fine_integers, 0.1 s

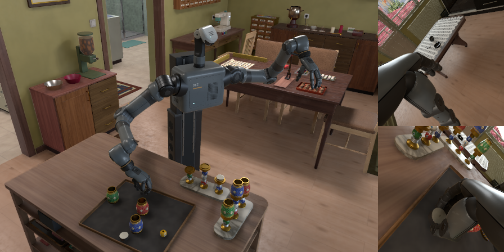R 374 -499 47, 1 -1 -100, 76 65 0, 30, tips 17 23 123, 26 71 125, 6 69 125, -13 40 62. L 422 462 449, 0 0 -100, -100 0 0, 96, tips 17 13 122, 29 -106 123, 6 -107 125, -18 -107 121. Camera 1442 -857 1020, -76 43 -49, 49 87 2
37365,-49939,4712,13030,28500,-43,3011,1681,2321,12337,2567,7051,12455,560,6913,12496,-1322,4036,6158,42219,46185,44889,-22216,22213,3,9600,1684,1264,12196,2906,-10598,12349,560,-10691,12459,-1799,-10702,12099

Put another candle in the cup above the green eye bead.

38295,-47129,6603,11136,29291,-36,1536,1772,3213,12153,2560,6586,12395,560,6366,12367,-1322,4036,5858,42242,46214,44872,-22219,22216,4,9600,1684,1264,12196,2906,-10598,12349,560,-10691,12459,-1799,-10702,12099
